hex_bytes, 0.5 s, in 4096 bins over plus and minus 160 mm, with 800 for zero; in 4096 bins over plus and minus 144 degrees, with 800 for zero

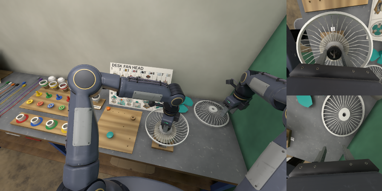R 450 540 403, 0 100 0, 95 0 31, 52. L 119 565 341, 0 100 0, 38 0 93, 47. Base. Camera 712, 0 71 70, 100 0 0

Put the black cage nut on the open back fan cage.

80080080080080080086C80F7FB80E800800800A98800800800
